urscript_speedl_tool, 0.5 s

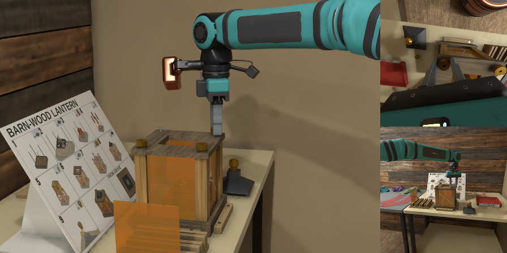R 56 314 1234, 0 100 -1, 8 -1 -100, 33. Camera 518, 0 24 97, 100 2 0

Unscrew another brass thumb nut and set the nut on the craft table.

speedl(in_tool([0.000, 0.000, 0.000, 0.00, 0.00, 2.05]), a=5)
rq_move(178)
